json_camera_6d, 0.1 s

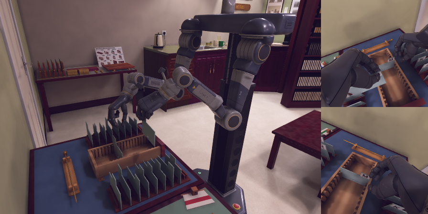R -193 81 956, 10 99 7, -87 12 -48, 14, tips 15 33 124, 24 62 125, 6 61 125, -10 40 65, -21 39 59. L -71 40 867, -24 72 66, 86 -15 48, 0, tips 15 -40 124, 24 -53 125, 6 -53 125, -10 -43 56, -22 -42 51. Base. Camera 600, 1 -92 -39
{"right": {"position": [-0.193, 0.081, 0.956], "rotation": [0.488, 0.012, -0.873, -0.867, 0.120, -0.483], "gripper": 0.014, "thumb": [0.015, 0.033, 0.124], "index": [0.024, 0.062, 0.125], "middle": [0.006, 0.061, 0.125], "ring": [-0.010, 0.040, 0.065], "little": [-0.021, 0.039, 0.059]}, "left": {"position": [-0.071, 0.040, 0.867], "rotation": [-0.444, -0.683, 0.581, 0.863, -0.151, 0.482], "gripper": 0.000, "thumb": [0.015, -0.040, 0.124], "index": [0.024, -0.053, 0.125], "middle": [0.006, -0.053, 0.125], "ring": [-0.010, -0.043, 0.056], "little": [-0.022, -0.042, 0.051]}, "base": [0.000, 0.000, 0.000]}

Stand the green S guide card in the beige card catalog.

{"right": {"position": [-0.173, 0.063, 1.001], "rotation": [0.487, 0.012, -0.873, -0.867, 0.125, -0.482], "gripper": 0.013, "thumb": [0.015, 0.033, 0.124], "index": [0.024, 0.062, 0.125], "middle": [0.006, 0.061, 0.125], "ring": [-0.010, 0.040, 0.066], "little": [-0.021, 0.039, 0.059]}, "left": {"position": [-0.112, 0.036, 0.880], "rotation": [-0.440, -0.692, 0.572, 0.861, -0.146, 0.486], "gripper": 0.000, "thumb": [0.017, -0.055, 0.118], "index": [0.022, -0.045, 0.123], "middle": [0.006, -0.047, 0.121], "ring": [-0.011, -0.042, 0.056], "little": [-0.021, -0.041, 0.051]}, "base": [0.000, 0.000, 0.000]}
